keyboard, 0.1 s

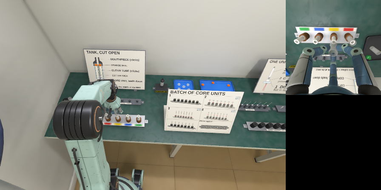R -182 851 432, 0 100 -1, -84 1 54, 19, tips 0 -18 146, 15 8 146, -15 9 146. Base. Camera 996, -1 84 54, 100 2 0

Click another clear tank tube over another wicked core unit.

> x15
